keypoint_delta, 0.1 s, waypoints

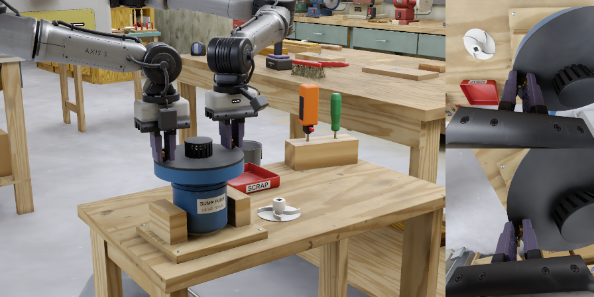R -119 336 1164, 0 100 0, 93 0 37, 13. L 13 336 1247, 1 100 0, -93 0 -36, 13. Base. Camera 526, 0 27 96, 100 2 0

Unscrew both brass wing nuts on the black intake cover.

R500501501476499484525499516 L499500501475500485524500515 B500500500
